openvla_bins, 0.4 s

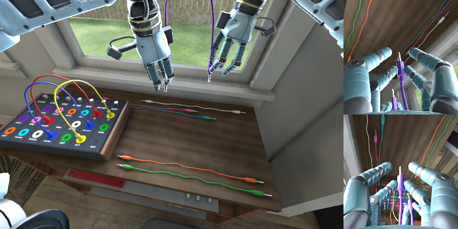R 135 -141 410, -23 67 71, 3 73 -68, 25, tips 19 -21 131, 19 20 131, -19 13 133, -19 -12 133. L -32 -100 390, 11 51 85, -39 -76 51, 27, tips 19 20 131, 19 -22 131, -19 -12 133, -19 13 134. Base. Camera 536, 0 -67 -75

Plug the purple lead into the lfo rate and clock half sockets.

114 120 119 130 113 133 56 128 128 128 128 128 128 128 128 128 128 128 128 138 127 107 135 127 97 61 128 128 128 128 128 128 128 128 128 128 128 128 128 128 128
